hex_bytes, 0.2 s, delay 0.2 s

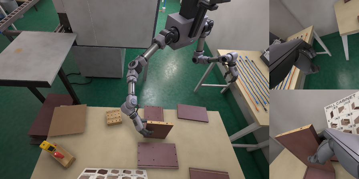R 144 904 360, 87 49 -5, -5 0 -100, 42, tips 14 18 125, 23 75 125, 5 75 125, -13 76 122, -34 76 109. L 911 932 858, -1 100 0, -49 -1 87, 36, tips 15 -21 125, 23 -72 125, 5 -72 125, -13 -73 121, -34 -73 109. Base. Camera 1855, 3 79 61, 100 -3 0

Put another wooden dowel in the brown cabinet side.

7FA8027298008008008F38008008008008008008008008008008008008008008008008008008008008009F3800800800800800800800800800800800800800800800800800800
